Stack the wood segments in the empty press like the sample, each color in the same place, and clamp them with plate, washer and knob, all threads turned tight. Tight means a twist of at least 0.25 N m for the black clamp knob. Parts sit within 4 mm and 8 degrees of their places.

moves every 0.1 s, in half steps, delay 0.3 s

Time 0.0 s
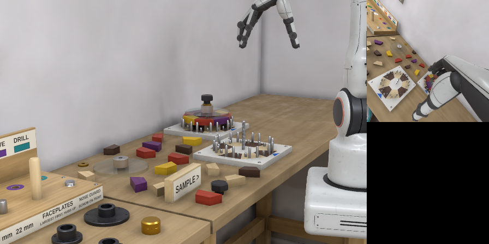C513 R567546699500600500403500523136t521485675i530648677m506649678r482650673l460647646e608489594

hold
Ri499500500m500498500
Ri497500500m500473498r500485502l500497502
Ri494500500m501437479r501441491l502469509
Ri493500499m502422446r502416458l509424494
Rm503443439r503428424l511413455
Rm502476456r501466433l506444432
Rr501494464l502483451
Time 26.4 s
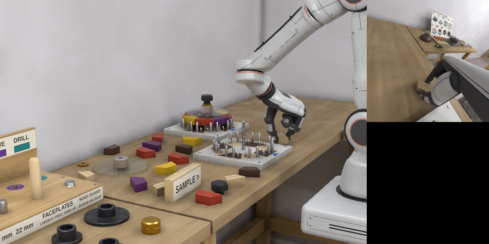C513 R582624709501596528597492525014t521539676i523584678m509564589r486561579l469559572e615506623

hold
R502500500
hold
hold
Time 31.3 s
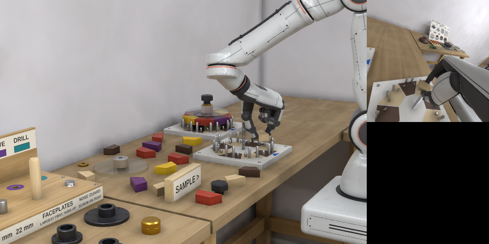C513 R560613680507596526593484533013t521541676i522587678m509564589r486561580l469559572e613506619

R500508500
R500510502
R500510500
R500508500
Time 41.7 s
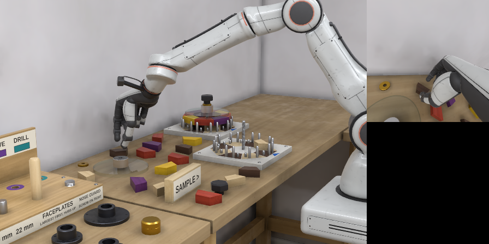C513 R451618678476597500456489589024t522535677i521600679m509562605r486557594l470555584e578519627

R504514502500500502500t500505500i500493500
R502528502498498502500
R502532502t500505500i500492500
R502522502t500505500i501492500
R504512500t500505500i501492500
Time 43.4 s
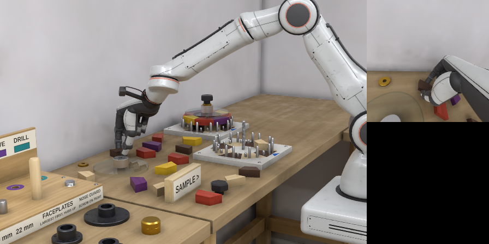C513 R451625678475597499456490589012t521541676i522587678m509562597r486557586l470557578e576520628

R583458510496484492500
R587462514493482488500m500501497r500502498l500501498
R581468514491480488500
R575474515491480488500
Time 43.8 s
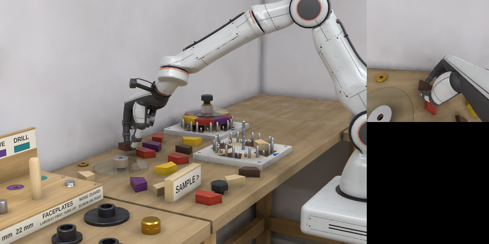C513 R460618679476597498451490587012t521541676i522587678m509563592r486558582l470558574e586515627

R573478517492480490500t503516496i502486496r499502499
R571478519492480492500
R571480523494480496500
R573482525496480498500
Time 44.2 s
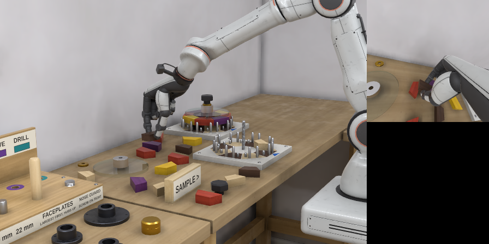C513 R478611682485598491439498579013t521541676i522587678m509564589r486560580l469559572e599510626

R573486523498482502500
R571490517500482506500
R571496511502482508500
R568500505502484510500
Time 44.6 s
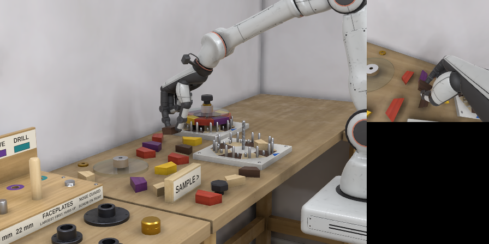C513 R493607687489598486428502570013t522542676i522587678m509564589r485561580l469559572e609507625

R566504499502484510500
R568506495504484510500
R570510491504486510500
R572514489504486510500
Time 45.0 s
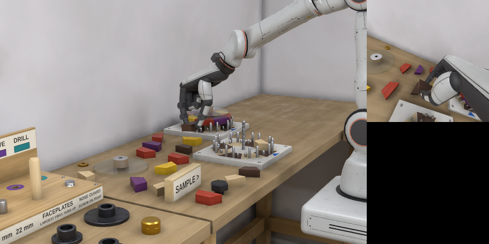C513 R508606690485598485420497560013t522542676i522587678m509564589r485561580l469559572e619506620

R571516487504486508500
R567518487502486506500
R552520490500490502500
R534518494500494500500
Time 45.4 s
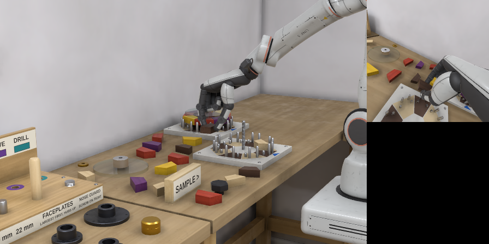C513 R523608689478597487415488551013t522542676i522587678m509564589r485561580l469559572e626505612

R514510497
hold
hold
R502500498
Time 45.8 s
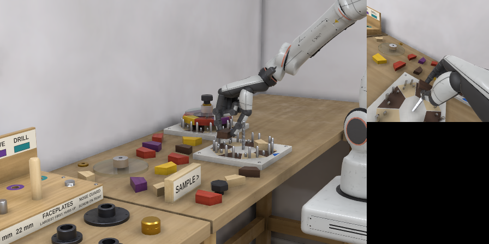C513 R534612687475596487412483545013t522542676i522587678m509564589r485561580l469559572e628506608

hold
R500504500
R500508502498500498500
R500512500
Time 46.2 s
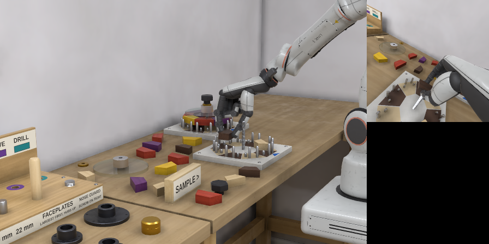C513 R535613687476596487412484544013t522542676i522587678m509564589r485561580l469559572e628506608

R502510500500500498500
R502508500
R502504500
R502504498
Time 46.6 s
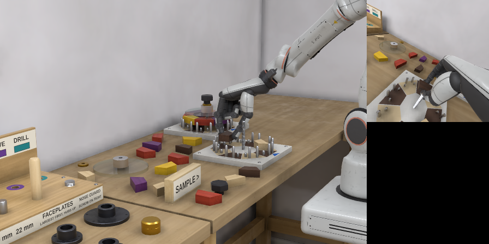C513 R535614687477596486412485545013t522542676i522587678m509564589r485561580l469559572e628506610

R504504498
R502506498
R502508500
R500510500
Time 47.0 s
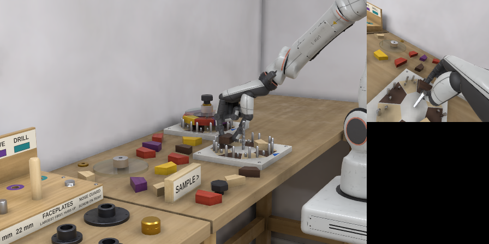C513 R535616687478597486412486545013t522542676i522587678m509564589r485561580l469559572e627506610

R500510500
R500510500
R500510502
R500506502
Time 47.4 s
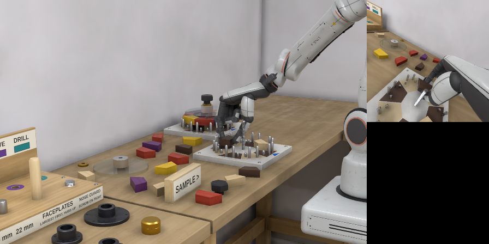C513 R535618686478597486412486545013t522542676i522587678m509564589r485561580l469559572e627506611

hold
R500502500
hold
Rt502514496i502488496
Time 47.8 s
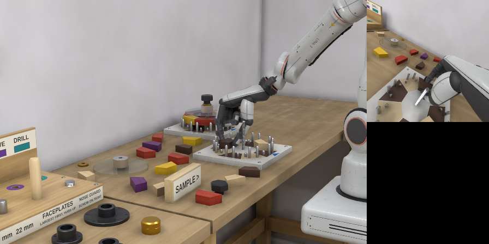C513 R535620686478596486412486544013t522541676i522587678m509564589r485561580l469559572e626505612

R500502502t501506499i501494499
R498500502t500499500i500501500
R494498504t500499500
R494498504t500499500i499502500
R496498504t500499500i499504500
R498498504t500499499i499506500
Rt500499499i499507500
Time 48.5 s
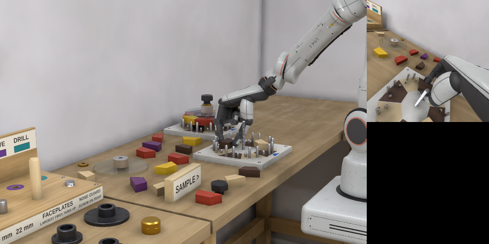C513 R534620687478597486411486544015t521538677i522587678m509564589r485561580l469559572e626505613

hold
Ri498508501r501500500l499500500
Ri498509502
Rt500498501i497513502m500500502r501499501l500499501
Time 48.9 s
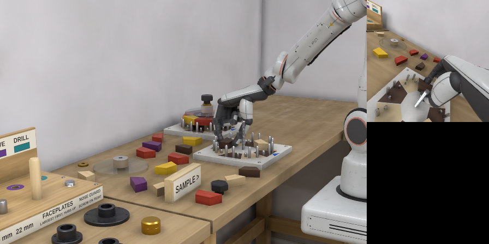C513 R534620687478597486411486544018t521537676i523588677m509564589r485561580l469559572e626505613

R502494504t500497501i498517502m500499507r500499502l501498505
R504488502i498519501m500499505r500497509l501499504
R504478502i498518501m500499510r499497507l502498508
R500466502t501497500i498517501m500500506r500496506l501499505
R486458505500494500500i498514501m499501506r500498504l500500504
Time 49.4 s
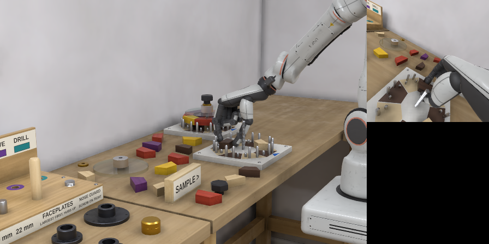C513 R534619686478597486411486544020t521536677i522591677m509563592r486560581l468558573e626505613

R470460503500480500500i499503501m499500503r500500503l500500502
R456470506500460500500t500501500i501491500m500499505r500500503l500500502
R442480507498442498500t500502500i501489500m500500503r500500502l501500502
R438492507498430498500i501491499m500500503r500501502l501500502
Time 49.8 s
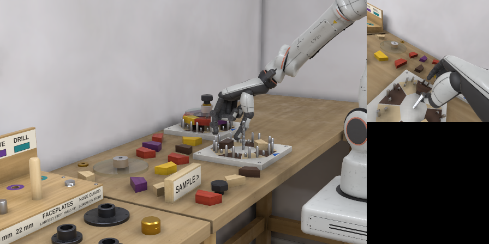C513 R534613687478597486411486542031t521533677i520609678m509563601r486556589l469556581e627506610

R438500507498426500500r500501502
R442506505498428500500l500499501
R444508505498428500500l500499501
R444514503498428500500
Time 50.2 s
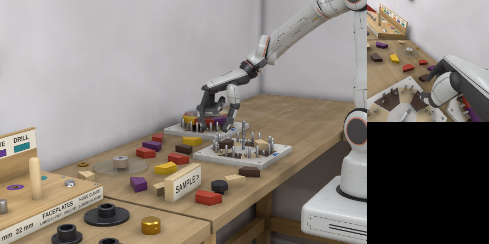C513 R523609687487597479401488504025t521534677i521600678m509562605r486556592l470556583e616507627

R444520503498430500500
R448524500500436498500
R454524500500446500500
R464522500498462500500
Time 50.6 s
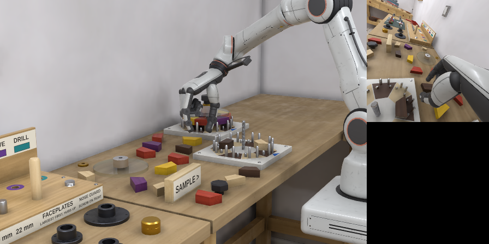C513 R511611688501597476414489451024t521535677i522599678m509562605r486557594l470555585e597517649

R478520499498478500500
R490512498500490500500
hold
hold
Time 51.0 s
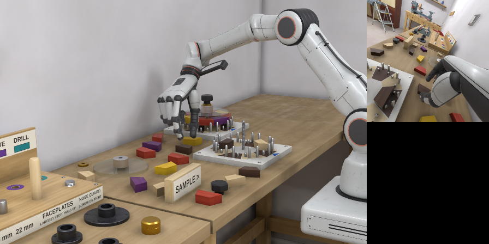C513 R501616688511597478440489421024t521535677i522599678m509562605r486557594l470555585e580532660

R502512500t500501500
R500526502500502502500t500505500i500496500
R500532500
R502524500t500505500i500496500
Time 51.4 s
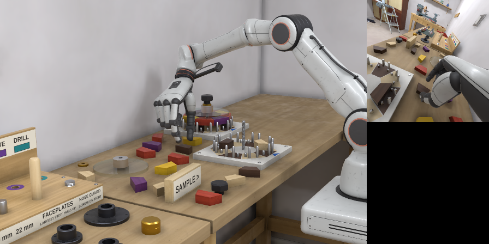C513 R500618688513597479444489418024t521535677i522599678m509562605r486557594l470555585e578535661

R502514500t500504500i500496500
Rt500504500i500496500
Rt500504500i500495500
Rt500504500i500495500
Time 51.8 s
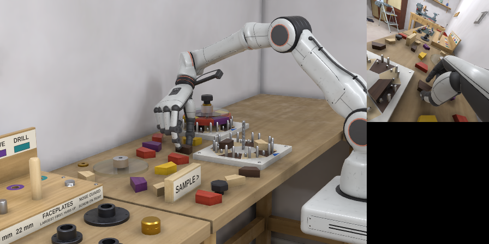C513 R500624689512597478443489419018t522540677i522596678m509562605r486557594l470555585e577536662

R502498498t500502499i500498499
Rt500507498i500493498m500500497r500501498l501500498
Rt501513496i501488496m500499495r500500496l501501496
Rt501515496i501486496r500500496
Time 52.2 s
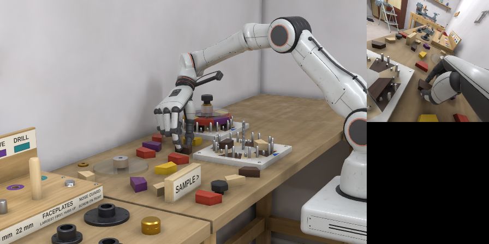C513 R500625689512597478443489419013t522543677i522592678m509562605r486557594l470555585e577536662

Rm500500495r500500496l501501496
Rm500500495r499500496l501501497
Ri502487497r499500496l501501497
Rm500500496r500501496l500501497
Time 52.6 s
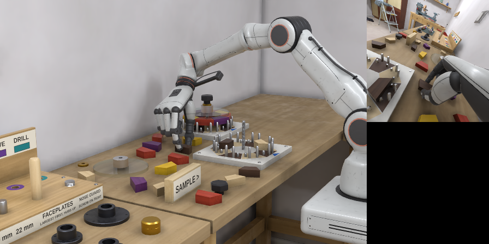C513 R500625689512597478443489419010t521544676i522590677m509561601r486557590l470556581e577536662

Rm500500496r500501496l500500497
Rm500500496r500501496l500501497
R506488498m500500496r500501496l500501497
R512474493
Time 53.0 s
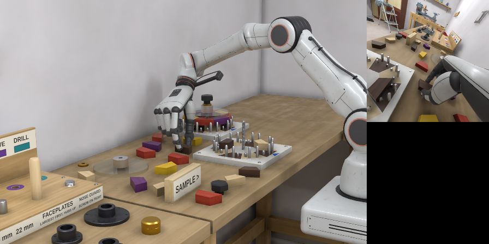C513 R500625689512597478443489419010t521544676i522590678m509561596r486557586l470557577e577536662

R529458483500498500500m500501497r499502498l500501498
R549446472498494500500
R568440461496492502500m500502498r499502499
R586440452496490502500
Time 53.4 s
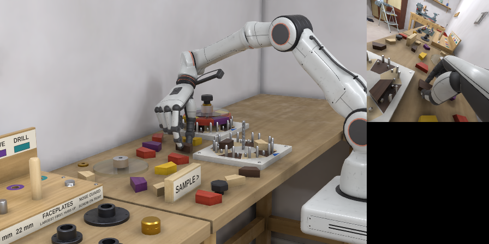C513 R501622688512597478443489419010t521544676i522590678m509562591r486558581l469559574e578534661

R598456445494488502500
R601474441494488500500
R590502448494490498500
R576522454494492498500
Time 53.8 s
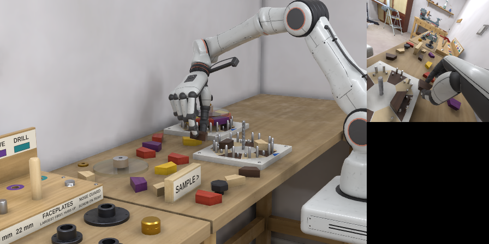C513 R514610680510597478448487416011t521544676i522590678m509564589r486560580l469559573e589522653

R551528470
R529522483
R514512493498498498500
R506504498
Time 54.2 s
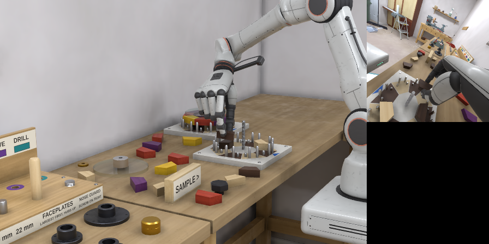C513 R534609669510597476454483413012t521544676i522590678m509564589r486560580l469559573e600514643

hold
R500500498
hold
R502504500
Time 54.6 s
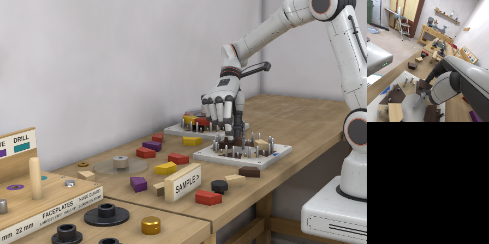C513 R538613667511596475455482413012t521544676i522590678m509564589r486560580l469559573e601513643

R502508500
R500510500
R500510500
R502506500
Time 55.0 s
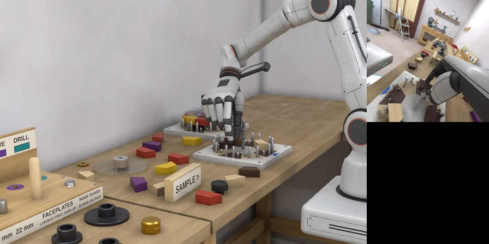C513 R537613667511596475455482413012t521544676i522590678m509564589r486560580l469559573e601513643

R502504500
R502502500
R504504502
R504506502
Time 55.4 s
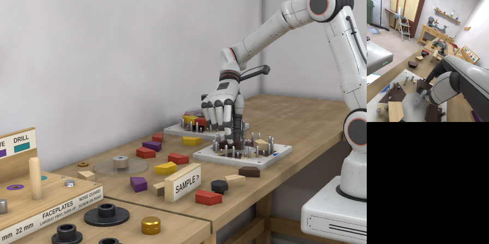C513 R537615667511596475455482413012t521544676i522590678m509564589r486560580l469559573e600514644

R502508500
R500508498
R500510498
R502510498
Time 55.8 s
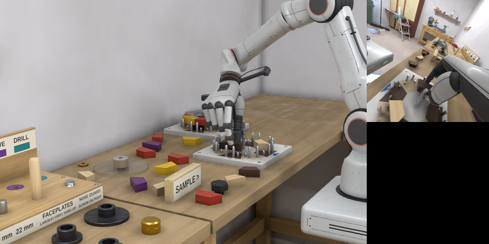C513 R538617668511596475455482413012t521544676i522590678m509564589r486560580l469559573e600514644

R502508498
R500506498
Rt503515496r500501499
hold
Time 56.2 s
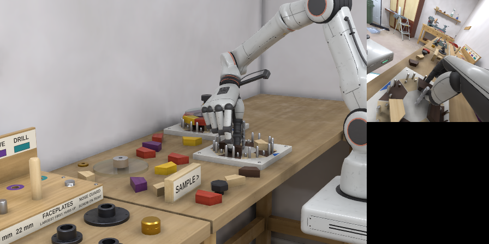C513 R538619667511596475455482413012t521544676i522590678m509564589r486560580l469559573e599515645

R500502500502500498500
hold
Rt502513497i501489497
R500500498500500500500t501506499i501495499
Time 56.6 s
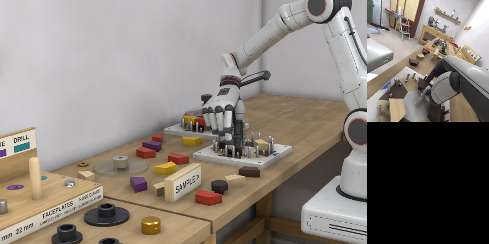C513 R538620667511596475455482412012t521544676i522590678m509564589r486561579l469559572e599515645

R498500496t500499500i500501500
R498498494
R496498492t500499500i500503500
Rt500499499i499504500
R498498496
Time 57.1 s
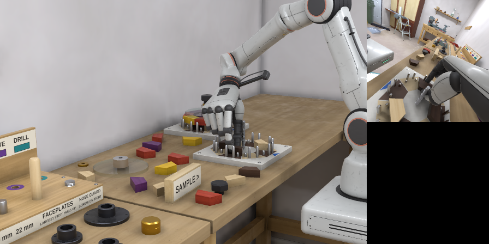C513 R538620667512596475455483412013t522543677i522590678m509564589r486561579l469559572e599515645

R498498496i499507501
Ri499508502
Rt500501500i498510502
R500494500t500496500i498515501m500498507r500499502l500500503
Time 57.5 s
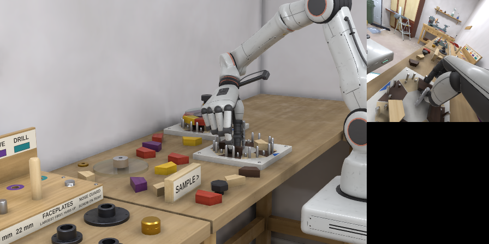C513 R537620667512596475455483412016t521539676i523588677m509564589r486561579l469559572e599515645

R500488504t500495500i497516501m500497510r500497509l500499505
R500478504t500494501i497515501m500497511r500498506l501497509
R498466500t501495501i497513501m500500509r500499504l501498505
R490452498m499502505r500498505
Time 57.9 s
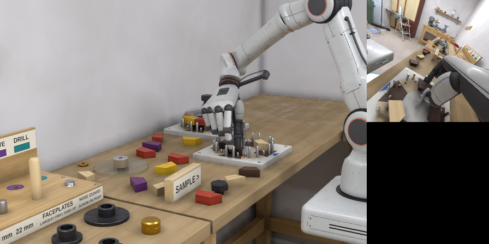C513 R537619667512596475455483412018t521539676i523592678m509563590r486561580l469559573e599515645

R478440495502500496500i500501500m500500503l500500502
R453436474506498492500t500501500i501492500m500501503r500498504
R429440445510498490500t500502500i502490500r500500503l500500502
R420456418511498487500l501500502
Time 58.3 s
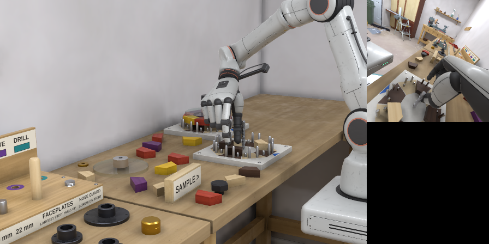C513 R536613667512596475455483412030t521533677i520608678m509561603r486558587l469557580e600514643

R423474399511496487500r500501502
R427486387511496485500l501499501
R430494383513496485500l500499501
R435498385513496485500
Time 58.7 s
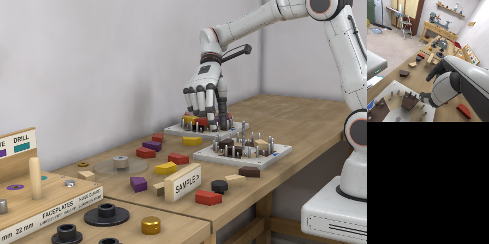C513 R523601657520596482456492411025t522534677i522599679m509562605r486556592l469557582e597513637

R434500383513498487500
R435502385513498487500l501500501
R434506383513496487500
R437516385511496487500
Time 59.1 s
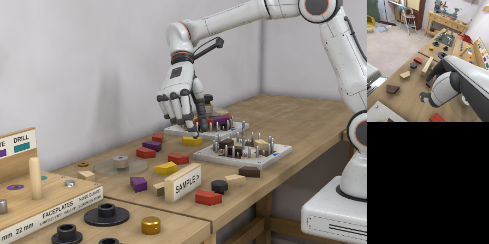C513 R508599632533594493460508409025t522534677i522599679m509562605r486557593l469556584e589514630

R437530387512498489500
R448552408510498492500
R465572436508498494500
R480568465506498496500
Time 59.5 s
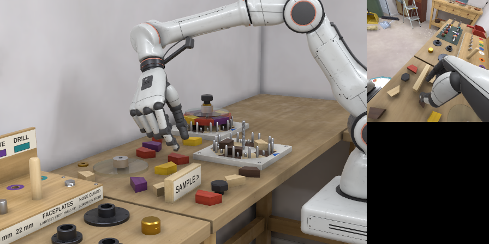C513 R495600607544590505464523409025t522534677i522599679m509562605r486557594l470556585e576520622

R493550486502500498500
R500526500
R502510502
hold
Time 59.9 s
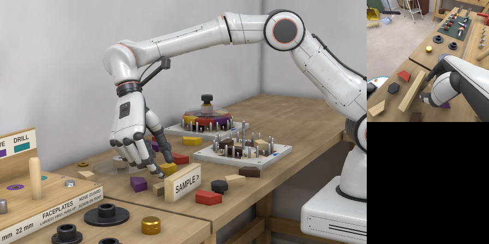C513 R486613592550585513468532411025t522534677i522599679m509562605r486557594l470556585e563530615

R504498502500500502500
R504498502
hold
R504508500
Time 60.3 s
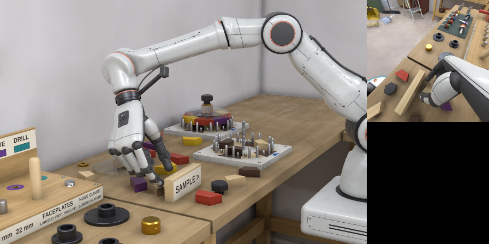C513 R486617591550586512468532411025t522534677i522599679m509562605r486557594l470556585e562531615

R506522498
R506528498
R504524500
R502514502
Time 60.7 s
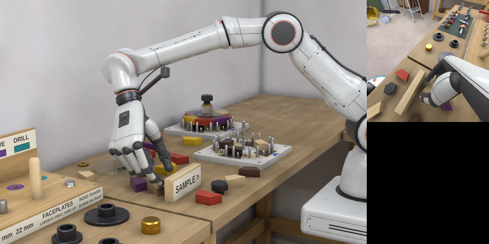C513 R486617591550586512468532411025t522534677i522599679m509562605r486557594l470556585e562531615

R500506506
R499500516
R495498526
R493498530
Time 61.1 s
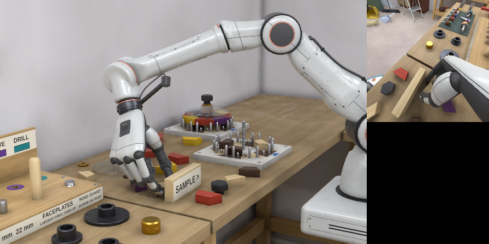C513 R487623591550586513468532411025t522534677i522599679m509562605r486557594l470556585e561531615

R493498530
R495498530
R495498530
R497498520
